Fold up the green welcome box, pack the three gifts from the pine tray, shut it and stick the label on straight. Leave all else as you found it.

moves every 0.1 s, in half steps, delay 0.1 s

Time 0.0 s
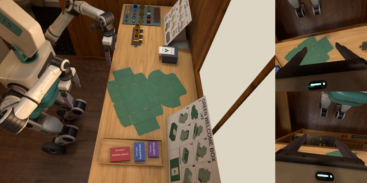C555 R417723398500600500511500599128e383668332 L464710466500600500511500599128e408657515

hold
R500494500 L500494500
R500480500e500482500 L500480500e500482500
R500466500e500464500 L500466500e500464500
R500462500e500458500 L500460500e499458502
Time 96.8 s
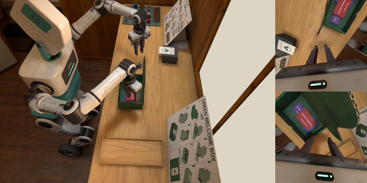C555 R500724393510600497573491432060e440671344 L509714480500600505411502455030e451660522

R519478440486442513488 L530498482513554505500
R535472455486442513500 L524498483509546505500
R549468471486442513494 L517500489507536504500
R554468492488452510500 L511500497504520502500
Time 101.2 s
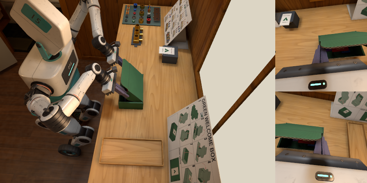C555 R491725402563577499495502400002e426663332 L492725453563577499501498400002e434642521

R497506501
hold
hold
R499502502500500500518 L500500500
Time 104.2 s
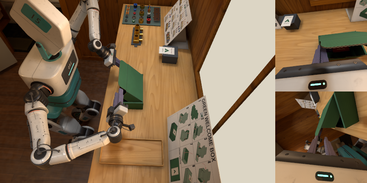C555 R480708398501515599443581488028e409701307 L491727453568573499500498400002e435643520

hold
R500498500502500501503
R500500500
hold
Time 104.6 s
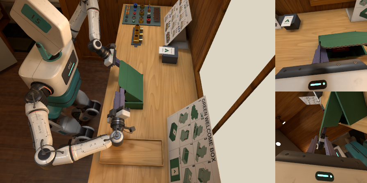C555 R481706398499498600434575501031e410704307 L491727453568573499500498400002e435643520

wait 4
R499500502
hold
hold
hold
R504496518501500512500
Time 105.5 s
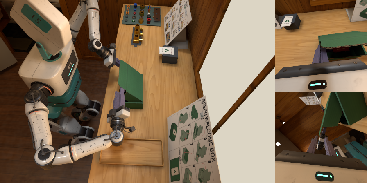C555 R481706398499498600434575501031e410704307 L491727453568573499500498400002e435643520

R510494537501498521500
R507494551502498514500
R503496551502500505469
R500498531
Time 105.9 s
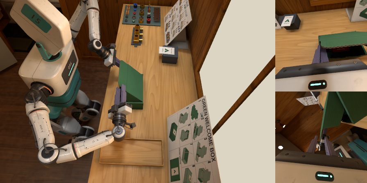C555 R483705403498498600428569500031e414704309 L491727453568573499500498400002e435643520

R499500511
hold
hold
hold
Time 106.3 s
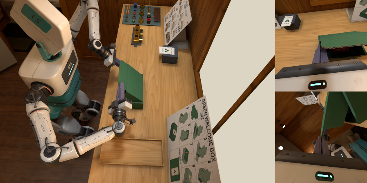C555 R482705409499497600427568501002e415704310 L491727453568573499500498400002e435643520

L502500501500500500518
hold
hold
hold
hold
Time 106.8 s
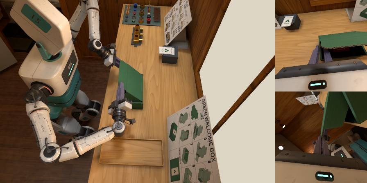C555 R482705409499497600427568501002e415704310 L491727453568573499500498400018e435643520

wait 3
L498498499
L491490500
L482478500
L466462500
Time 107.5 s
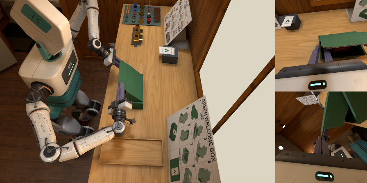C555 R482705409499497600427568501002e415704310 L490725453568573499500498400020e434642520

L459450506e482498531
L479466536497500501500e489520562
R500504500498500499500 L509494565496500503500
R488516501499500488500 L532508568489506508500
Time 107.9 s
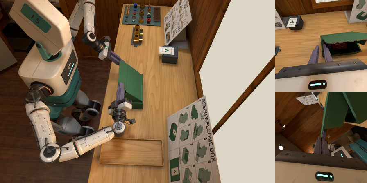C555 R482705409499497600427569501002e415704310 L484718459568573498500497400020e430643528

R477532502498500477500 L549516552479510514500e501600615
R466550500498500465500 L566522529468514519500e510614599
R459564501498500456500 L577526508460518525497e508600572
R460574500499500450500 L581526496457520527500e511580544
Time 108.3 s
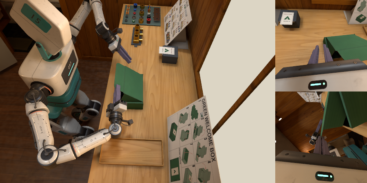C555 R476712409498497600443582501002e412707308 L496722468557579477493477403020e430662551

R467574499498500452500 L582526488454522528500e523570521
R476564499498500461500 L580526476450522528500e540564500
R485548499498500465500 L574530462450522528500
R496528500497500458500 L559534438451522524500
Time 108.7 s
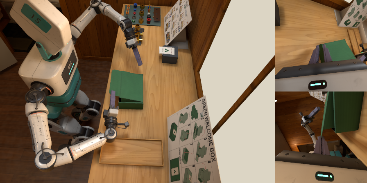C555 R469726409498498600474596501002e407713307 L513728465533574442488442419017e435678556

R503512499498500447500 L542538418454520524500
R507502499499500441500 L529538409459518522500
R510498498499502436500 L518538408465516520500
R516492499499502436500 L507536416473512518500
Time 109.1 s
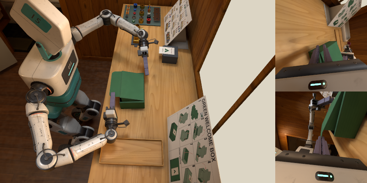C555 R470729409497500600513599500002e406716307 L522736448510555417490418444017e451693546

R521486499500500439500e513500505 L496534428481508515497
R526482502501498437500 L486534436489504512497
R530482502502500436500 L480532447495502509500
R533482501501502437500 L481526459499500506500
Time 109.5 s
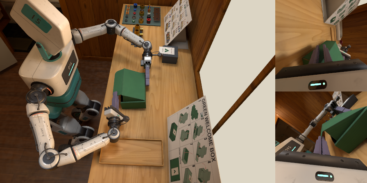C555 R475727409497503600556583499002e409716308 L522744434500545411497411455017e459704535

R533484501501502442500 L484520469500500504500
R522490500501502462500 L490510484501500503500
R509496500 L496502494
hold
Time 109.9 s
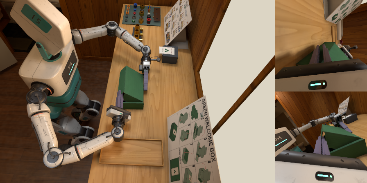C555 R480724409499503600580559499002e413719310 L520747428499546411500411454014e460706532

R499498502501500503515
R496492500500500518500
R493488501500500536520
R491484500500502543500
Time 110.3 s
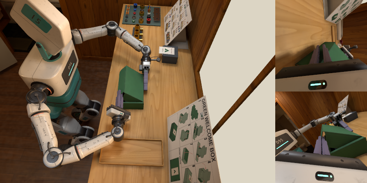C555 R480723409498503600574567499010e413718310 L519747428499546411499411454014e460706532

R491488500501502546500
R494486499501500546500
R495486497500500543500
R498486479500500538500e490482493
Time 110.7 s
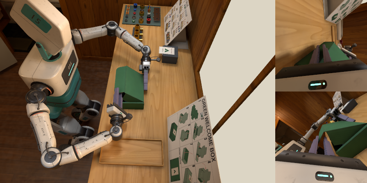C555 R478720409498502600551586499022e412715309 L519747428499546411499411454014e460706532

R499486459500500534500e487480491
R500486448501500530500e487482491
R498484452497498523504
R491466464480488499500
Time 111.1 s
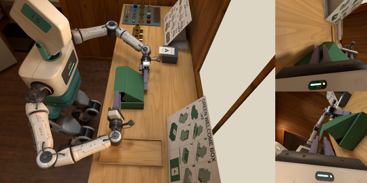C555 R478717400498501600523597499022e409711307 L519747428499546411500411454014e460706532

R487446477464478475508
R486436484457472462500
R485440486455472461503
R491450495455474461500
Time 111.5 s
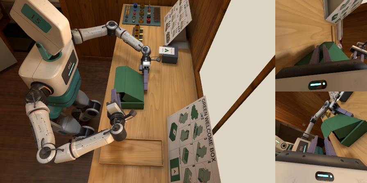C555 R475705395485529594543588480033e414702309 L519747428499546411500411454014e460706532

R498460508455472461504
R504470522455472461500
R511482535457472462504
R517490545458472460500e544430563
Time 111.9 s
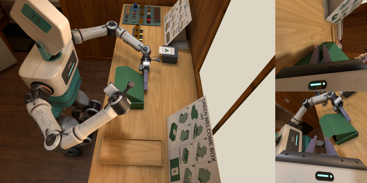C555 R475697397481564574571561465041e424688318 L519747428499546411500411454014e460706532

R523498552458474460504
R525502560455474461500
R528504564455474461504
R531506567458474460500
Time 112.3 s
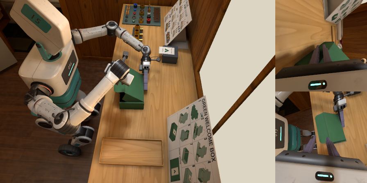C555 R480697409492589545591525468049e434673334 L519747428499546411499411454014e460706532

R532506568458474460504
R532504568456474459500
R532502568457474462500
R527500557465478468500
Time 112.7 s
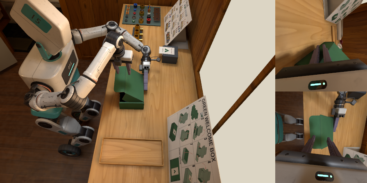C555 R487698424514598513598488486053e439661355 L519747428499546411500411454014e460706532

R522500541474484476500
R511498522489492487500
R504500506498498495503
R500500500501500498500
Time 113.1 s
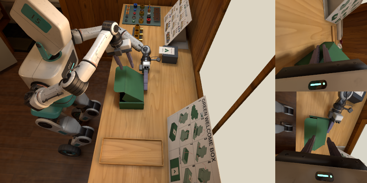C555 R491697432527596499596473499053e439656369 L519747428499546411499411454014e460706532

R500500500
hold
hold
hold
R494514499 L499500502
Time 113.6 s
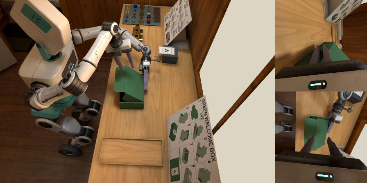C555 R491697432528596499596472499056e439656369 L519747428499546411499411454014e460706532

R485530499 L496500503500498500500
R478546500500498500500e501506476 L495500502
R473554500
R476558499501498503500 L497502501
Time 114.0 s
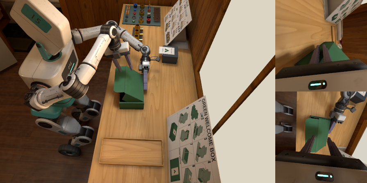C555 R489702432528596499596472499056e439657366 L519747429500546411500411454014e459706533

R485558499
R497556501499500506500
R507550499499500506495
R513542500501500498500
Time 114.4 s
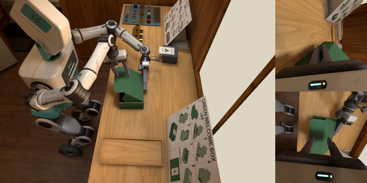C555 R485715432527596500596473500056e442661362 L519747429500546411500411454014e459706534

R513532500500500487493
R510520498499500475500
R509512500500500466493
R505510498501500462500 L498500499
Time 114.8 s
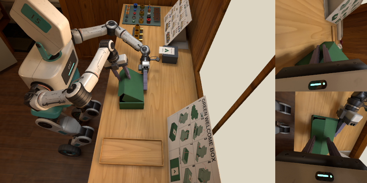C555 R487723432534594500594466500050e442663360 L519747429500546411500411454014e459706533

R503516499501500462495
R500524500499502463500
R496530500499502463497
R494532499500500464500e497488519
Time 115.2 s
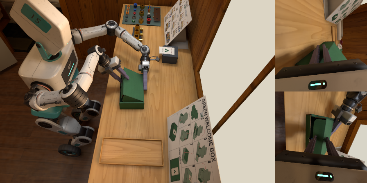C555 R487726432555583500583445500041e440661358 L519747429500546411500411454014e459706534

R494530499500500469500
R496518500500500482500
R500506500499500493500
hold
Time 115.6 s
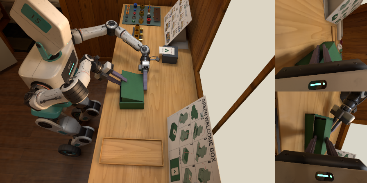C555 R485732432574567500567426500039e440659362 L519747429500546411500411454014e459706534

hold
R496500498499500515507
R491500500499498529513
R487500498500498534500
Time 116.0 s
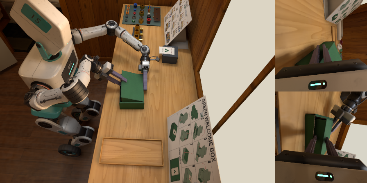C555 R484732432572570500570428501040e440659361 L519747429500546411500411454014e459706534

R487498500500498531517
R493498501501498521500
R496502500 L503496504500498500500
R494518499500500504500 L511486519499498497500
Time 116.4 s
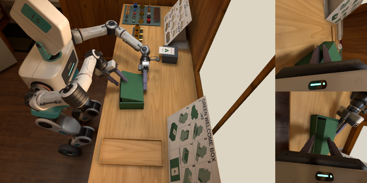C555 R482732432555584501584445502056e440661357 L519747429500546411500411454014e459706534

R488534501499500506500 L521472538499496493500
R490540502 L522446549501496489500
R493538501500500504500 L516424556503500486503e479458532
R496534500 L513426563509506478500e482454527
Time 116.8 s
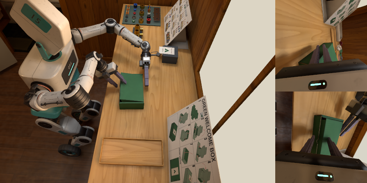C555 R480738432552585501585448502057e442664358 L522741436504546411497411454014e457703538

R496534500 L511444566517512471500e486456518
R496522500501500503500 L511464566525516465500
R497504501 L510480564530518464500
R498486499 L509490561530520464500
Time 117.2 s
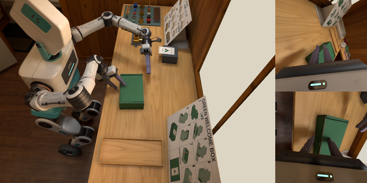C555 R480743432552586501586448501058e443666358 L524728450509554417475420445017e453693543

R497462496499500502483 L510494559529520465500
R500438482e475472478 L510494559530518464500
R504428466499500502465e467472458 L511494557530518464504
R510434454503498508500e468488443 L510496555532518465500
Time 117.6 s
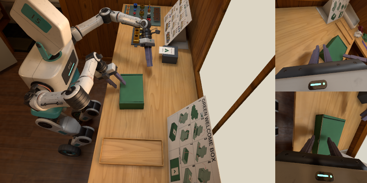C555 R479736430551586501586449502056e440663356 L527726463515569429447445436017e450688545

R523444447506498514475 L512498556532518465505
R536460447510498521500 L512498556530518464500
R547472452512496529496 L512498556529518465506
R553478458514496534500 L512498556531518466500
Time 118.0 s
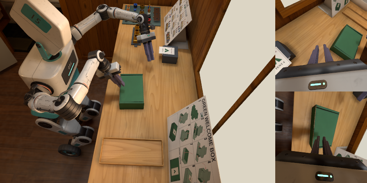C555 R483724420544590505590456501013e435663343 L529725474525578442429474435021e446684549

R553482462514496534500 L512498556532518465500
R552484464513496531500 L512498556530518464500
R551482466514496530492 L512496556529520465500e468498526
R545486469511498526500 L513494554529518465500
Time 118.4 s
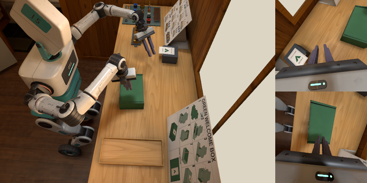C555 R494720411519597516598480501008e438670342 L531725487540581456418510444023e440684555

R532490476508498520500 L513494554530518464504
R517494489 L513494554532518465500
R506498496 L513492554531518466505
L512492551529518465500
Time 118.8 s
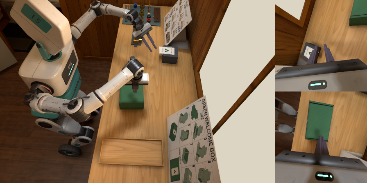C555 R503717405501597524600499502000e443673348 L535723500558575469419548465027e433685561

R500500500500502500500 L511492553530518464500
L511492553530518464500
R500500500500500500500 L512492551529518465500
L510492541524514472503
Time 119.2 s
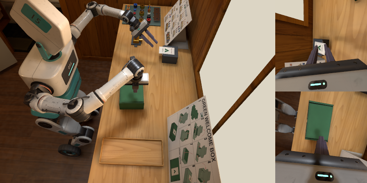C555 R503717405501597524600498502000e443673348 L537721512573563476433574490028e424691567

L507494530517510480500
L503496515510506489500
hold
L500500500
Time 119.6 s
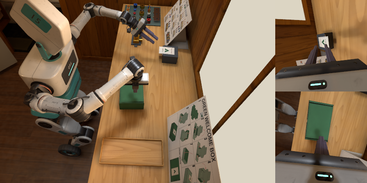C555 R503717405501597524600498502000e443673348 L539720519581554477445583506031e419694570

hold
hold
L505514498
L511530497
L516544495
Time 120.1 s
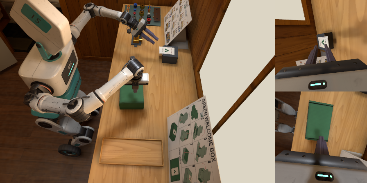C555 R503717405501597524600498502000e443673348 L539722518581554477445584506031e419694569

L519552494498502499500
L522554493e514500494
L523550494
L528534494
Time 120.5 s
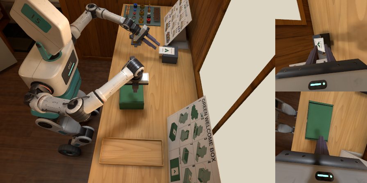C555 R503716405501597524600498502000e443673348 L544733517581554476446584506031e422695568

L530522495
L527510496
L521504498500500500469
L512496499
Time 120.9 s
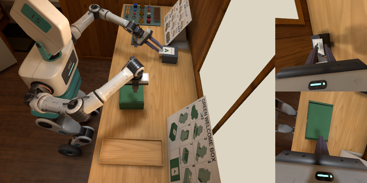C555 R503717405501597524600498502000e443673348 L550738516581554476446584506031e428695565

L502492501
L497488501
L503482499
hold
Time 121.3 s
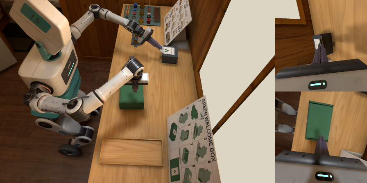C555 R502716405501597524600498502000e443673348 L550735516581553476446584506000e428694565

L500500500
hold
hold
L500486500
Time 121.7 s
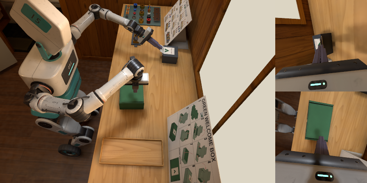C555 R503717405501597524600498502000e443673348 L550735516581554476446584506000e428694565

L500468500
L496446500
L492432498
L490424484
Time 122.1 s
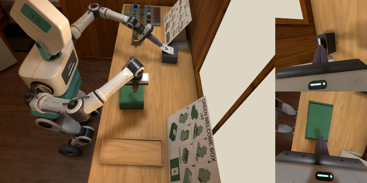C555 R503717405501597524600498502000e443673348 L550726516581554476446584506000e428693565

L488428462500498500500e507470490
L488446435500496500500e518466482
L491466412500496500500e533466472
L493480400500496500500
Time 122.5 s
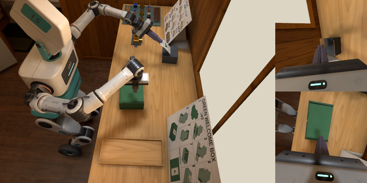C555 R503717405501597524600498502000e443673348 L547713505581554477446584505000e430687563

L490486398500496500500
L481492398500496500500
L472494402500496500500
L461500406500496500500
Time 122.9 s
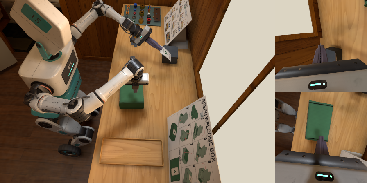C555 R503717405501597524600498502000e443673348 L544710483582554480446584503000e439681554

L450502409500496500500e529472457
L443506414500496500500e526468455
L439508417
L433512420500498500500
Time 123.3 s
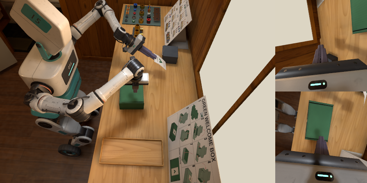C555 R503717405501597524600498502000e443673348 L533711463583554483446584502000e446675545

L429514423500496500500
L428514425
L428514425500498500500e525472430
L428514427500496500500e522470422
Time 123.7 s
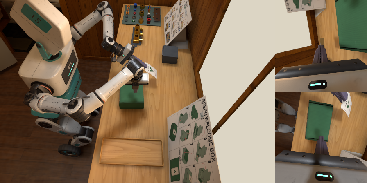C555 R503717405501597524600498502000e443673348 L519713448583553485446584501000e452671533

L427514428e520474413
L428516427499498502500
L430514430499498502500
L441512440
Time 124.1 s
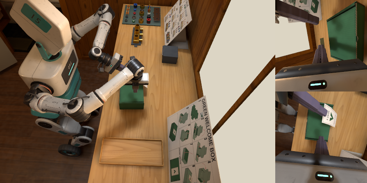C555 R503717405501597524600498502000e443673348 L501717430584553486446584499000e457665514

L456508455502498501500
L478506477
L492502494
hold
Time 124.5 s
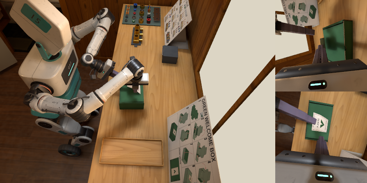C555 R503717405501597524600498502000e443673348 L493718422584554488446584499000e458663500

hold
R504506506 L503508499
R508512515498500499500 L500520500500502500500
R512520524496500500500 L491530500
